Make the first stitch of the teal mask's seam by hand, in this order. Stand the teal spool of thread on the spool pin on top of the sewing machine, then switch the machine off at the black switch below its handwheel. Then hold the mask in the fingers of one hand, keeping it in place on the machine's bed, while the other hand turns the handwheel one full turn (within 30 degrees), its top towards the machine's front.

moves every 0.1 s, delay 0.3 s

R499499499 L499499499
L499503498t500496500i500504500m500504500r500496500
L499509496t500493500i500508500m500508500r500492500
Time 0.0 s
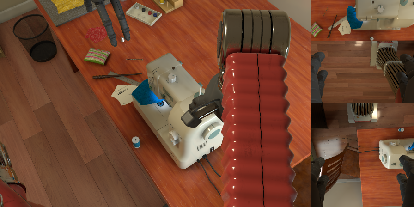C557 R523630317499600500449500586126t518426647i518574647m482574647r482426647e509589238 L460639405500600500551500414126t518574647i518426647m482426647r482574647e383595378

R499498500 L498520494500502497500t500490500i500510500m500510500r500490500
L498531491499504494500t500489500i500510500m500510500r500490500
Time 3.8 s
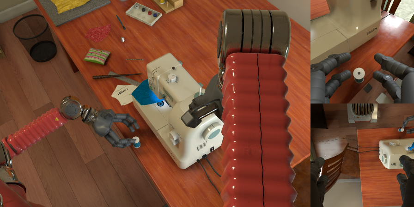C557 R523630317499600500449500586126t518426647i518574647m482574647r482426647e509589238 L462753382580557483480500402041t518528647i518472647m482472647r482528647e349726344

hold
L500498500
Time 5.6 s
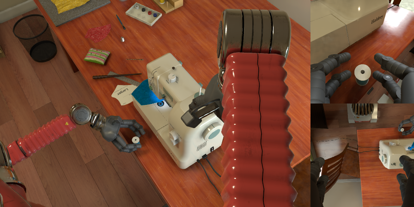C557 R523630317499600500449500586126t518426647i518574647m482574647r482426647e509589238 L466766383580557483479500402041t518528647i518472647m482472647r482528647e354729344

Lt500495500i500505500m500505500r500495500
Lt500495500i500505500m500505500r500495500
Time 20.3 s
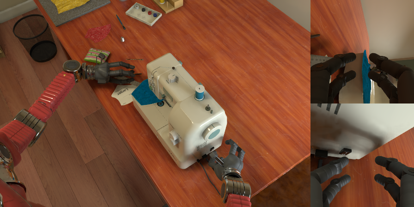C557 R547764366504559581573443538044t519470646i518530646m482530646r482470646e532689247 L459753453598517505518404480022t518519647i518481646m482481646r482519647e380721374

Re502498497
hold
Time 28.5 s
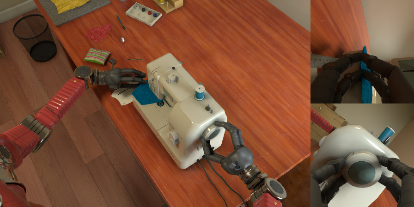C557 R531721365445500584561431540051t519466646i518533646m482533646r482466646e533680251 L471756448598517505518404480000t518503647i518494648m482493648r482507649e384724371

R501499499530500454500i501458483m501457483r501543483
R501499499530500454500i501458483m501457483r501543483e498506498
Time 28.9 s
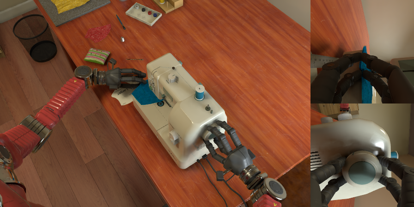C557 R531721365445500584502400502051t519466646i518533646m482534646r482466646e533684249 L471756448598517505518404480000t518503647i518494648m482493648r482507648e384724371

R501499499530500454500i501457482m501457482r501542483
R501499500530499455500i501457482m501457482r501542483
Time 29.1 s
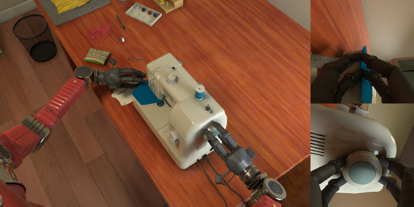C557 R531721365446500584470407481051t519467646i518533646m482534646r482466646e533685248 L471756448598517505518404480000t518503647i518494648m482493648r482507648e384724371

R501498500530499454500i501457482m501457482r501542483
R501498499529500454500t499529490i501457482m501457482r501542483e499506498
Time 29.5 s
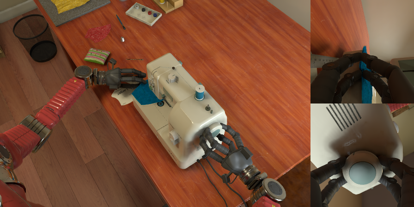C557 R531721365446500584421467449050t519467646i518534646m482534646r482467646e531689247 L471756448598517505518404480000t518503647i518494648m482493648r482507648e384724371

R501498499530499454500i502457482m502457482r502542483
R500498499529499454500i502457482m502457482r502542483
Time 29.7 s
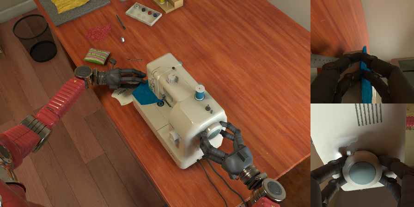C557 R531721365446500584416495446050t519467646i518534646m482534646r482467646e531690246 L471756448598517505518404480000t518503647i518494648m482493648r482507648e384724371

R500498499529500454500i502457482m502457482r502542483
R500499499529500454500i502457482m502457482r502542483e498506500
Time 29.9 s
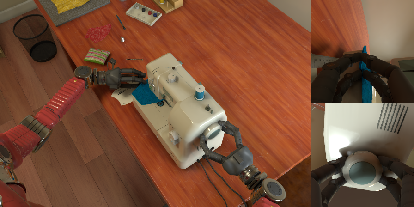C557 R531721365446500584421534449050t519467646i518534646m482534646r482467646e531692246 L471756448598517505518404480000t518503647i518494648m482493648r482507649e384724371

R500499499529499454500i502457482m502457482r502542483
R500499499529499453500i502457482m502457482r502542483
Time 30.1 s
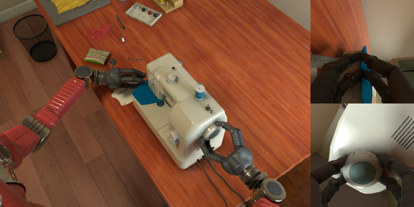C557 R532721365446500584438567460050t519467646i518534646m482534646r482467646e530694246 L471756448598517505518404480000t518503647i518494648m482493648r482507649e384724371

R500499499529500454500i502457482m502457482r502542483
R500499499530500453500i502457482m502456482r502542483
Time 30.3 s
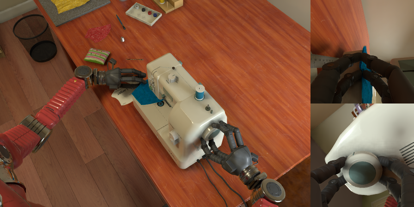C557 R532721365446500584463590477050t519467646i518534646m482534646r482466646e529695245 L471756448598517505518404480000t518503647i518494648m482493648r482507649e384724371

R500499499530500453500i502457482m502456482r502542483
R500499499529500454500i502457482m502456482r502542483e498505502
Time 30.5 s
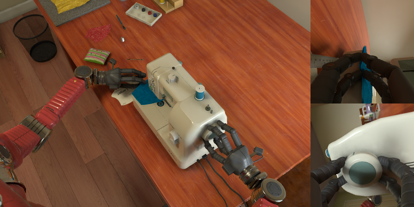C557 R531721365446500584495600497051t519467646i518533646m482534646r482466646e529696245 L471756448598517505518404480000t518503647i518494648m482493648r482507649e384724371

R500499499526500459500i502457482m502457482r502542483
R501499499522500465500i502457482m502457482r502542483
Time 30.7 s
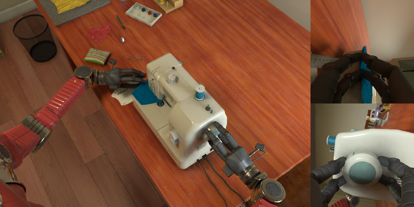C557 R531721365446500584535591523051t519467646i518533646m482534646r482466646e527699245 L471756448598517505518404480000t518503647i518494648m482493648r482507649e384724371

R501499499517500474500i502457482m502457482r502542483
R501499500512500481500i502457482m502457482r502542483
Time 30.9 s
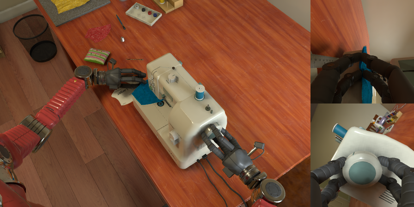C557 R531721365446500584555576535051t519467646i518533646m482534646r482466646e527700245 L471756448598517505518404480000t518503647i518494648m482494648r482507649e384724371

R501499500507500489500i502457482m502457482r502542483
Ri502457482m502457482r502542483
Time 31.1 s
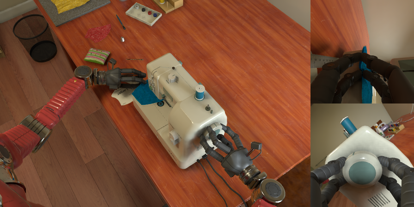C557 R531721365446500584572552546051t519467646i518533646m482534646r482466646e526701245 L471756448598517505518404480000t518503647i518494648m482494648r482507649e384724371

Ri502457482m502457482r502542483
Ri502457482m502457482r502542483
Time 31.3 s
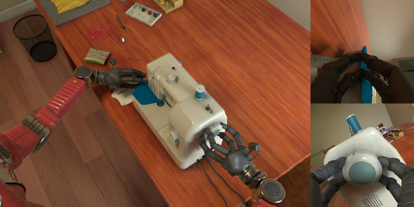C557 R531721365446500584576542549051t519467646i518533646m482534646r482466646e526701245 L471756448598517505518404480000t518503647i518494648m482494648r482507649e384724371

Ri502457482m502457482r502542483
Ri502457482m502457482r502542483
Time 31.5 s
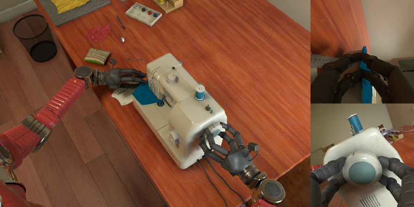C557 R531721365446500584576542549051t519467646i518533646m482534646r482466646e526701245 L471756448598517505518404480000t518503647i518494648m482494648r482507649e384724371

Ri502457482m502457482r502542483
Ri502457482m502457482r502542483
Ri502457482m502457482r502542483
Ri502457482m502457482r502542483
Ri502457482m502457482r502542483
Ri502457482m502457482r502542483
Ri502457482m502457482r502542483
Ri502457482m502457482r502542483
Ri502457482m502457482r502542483
Ri502457482m502457482r502542483
Ri502457482m502457482r502542483
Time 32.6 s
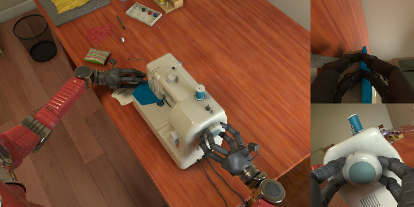C557 R531721365446500584576541549051t519467646i518533646m482534646r482466646e526701245 L471756448598517505518404480000t518503647i518494648m482494648r482507649e384724371

Ri502457482m502457482r502542483
Ri502457482m502457482r502542484
Ri502457482m502457482r502542484
Ri502457482m502457482r502542483
Ri502457482m502457482r502542483
Ri502457482m502457482r502542483
Ri502457482m502457482r502542483
Ri502457482m502457482r502542483
Ri502457482m502457482r502542483
Ri502457482m502457482r502542483
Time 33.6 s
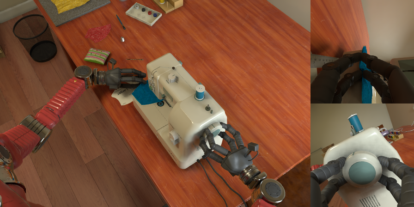C557 R531721365446500584576541549051t519467646i518533646m482534646r482466646e526701245 L471756448598517505518404480000t518503647i518494648m482494648r482507649e384724371

Ri502457482m502457482r502542483
Ri502457482m502457482r502542483
Ri502457482m502457482r502542483
Ri502457482m502457482r502542483
Ri502457482m502457482r502542483
Ri502457482m502457482r502542483
Ri502457482m502457482r503542483
Ri503457482m503457482r503542483
Ri503457482m503457482r503542483
Ri503457482m503457482r503542483
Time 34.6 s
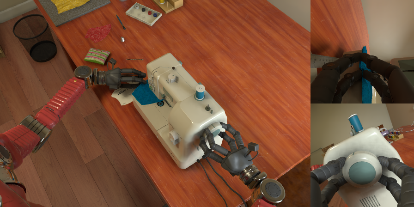C557 R531721365446500584576541549051t519467646i518533646m482534646r482466646e526701245 L471756448598517505518404480000t518503647i518494648m482494648r482507649e384724371

Ri503457481m503457482r503542483
Ri503457481m503457482r503542483
Ri503457482m503457482r503542483
Ri503457482m503457482r503542483
Ri503457482m503457482r503542483
Ri503457482m503457482r503542483
Ri503457482m503457482r503542483
Ri503457482m503457482r503542483
Ri503457482m503457482r503542483
Ri503457482m503457482r503542483
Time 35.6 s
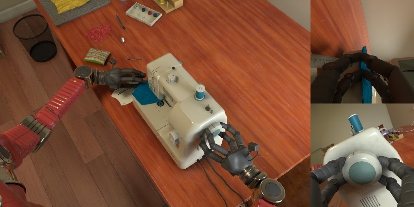C557 R531721365446500584576541549050t519467646i518533646m482534646r482466646e526701245 L471756448598517505518404480000t518503647i518494648m482494648r482507649e384724371

Ri503457482m503457482r503542483
Rt499523493i502466488m502466488r502533489 Lt500470479i500543467m500543467r500454465
Rt500508499i501488498m501488498r501512498 Lt500480486i500532477m500532478r500465476
Rt500499500i500500501m500500501r500500501 Lt500500496i500508493m500507493r500491492
Ri500501500m500501500r500500501 Lt500515499i500489498m500489498r500510497
Rm500501500r500501500 Lt500516500i500486499m500486499r500513498
Rt500501499i500501499m500501499r500501499 Li500486501m500484501r500515500
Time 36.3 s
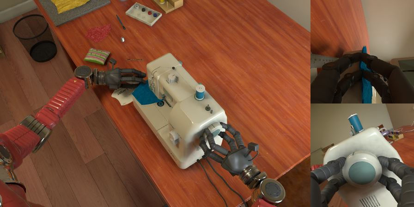C557 R532721365446500584576541549051t519466646i518533646m482534646r482465646e526701245 L471756448598517505518404480000t518503647i518494648m482494648r482507649e384724371

Rt500499500i500503500m500503500r500499499 Li500492501m500491501r500509501
Rt500494500i500508500m500507500r500495500 Lm500498501r500503501
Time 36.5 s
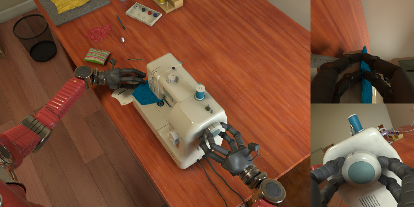C557 R532721365446500584576542549055t519463646i518534647m482535647r482463647e526701245 L471756448598517505518404480000t518507645i518494645m482493645r482508646e384724371

Rt499491500i500509500m500508500r500492500
Rm500506500r500492500 Lr500499500
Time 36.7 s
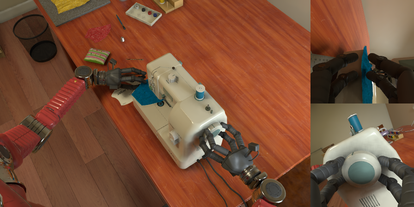C557 R532721365446500584576542549056t519463646i518535646m482536646r482463646e526701245 L471756448598517505518404480022t518519646i518482646m482480646r482520646e384724371

Rt500497500i500503500r500496500
Rt500501500r500499500 Lr500499500
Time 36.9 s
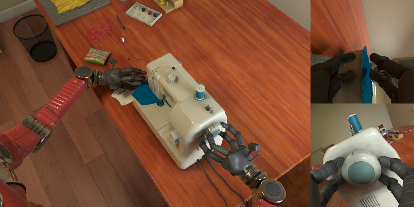C557 R532721365446500584576542549063t519460646i518539646m482539646r482460646e526701246 L471756448598517505518404480024t518520646i518480646m482479647r482521646e384724371

R499499498r500501500 L499499501
R501499495 L495499504
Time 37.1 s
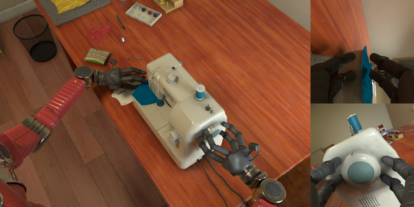C557 R532721365446500584576542549072t518455646i518543646m482543646r482456646e526701246 L471756448598517505518404480024t518520646i518480646m482480647r482521647e384724371

R503499490 L490498508
R506498483 L481494512
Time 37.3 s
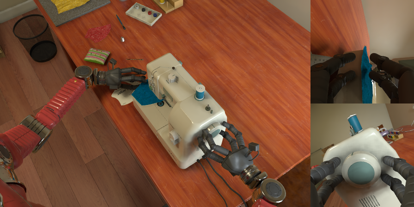C557 R532721365446500584576542549072t518455646i518544646m482544646r482455646e526701246 L471756448598517505518404480024t518520646i518480646m482480647r482520647e384724371

R509498477 L473490514
R511498474 L467488514
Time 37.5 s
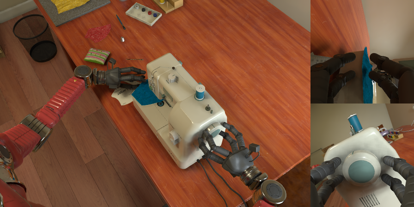C557 R533721363446500584576542549072t518456646i518544646m482544646r482455646e526702244 L469756450598517505518404480024t518520646i518480646m482480647r482520647e384723372

R510499475 L468487512
R508499479 L474488510
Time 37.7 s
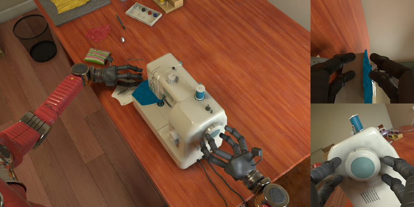C557 R534721360446500584576542549072t518456646i518544646m482544646r482455646e527702242 L465755452598517505518404480024t518520646i518480646m482480647r482520647e384722373

R505499486 L483492505
R502498493 L491496503
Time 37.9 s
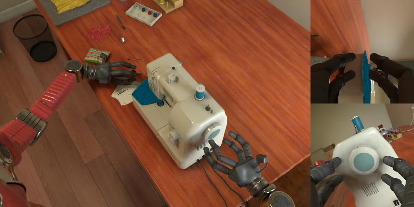C557 R537721353446500584576542549072t518456646i518544646m482544646r482455646e529703234 L457752455598517505518404480024t518520646i518480646m482480647r482520647e380719375

hold
hold
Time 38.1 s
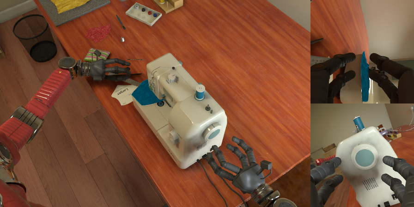C557 R538721350446500584576542549072t518456646i518544646m482544646r482455646e530703232 L453750456598517505518404480024t518520646i518480646m482480647r482520647e378718376

L500498499
hold
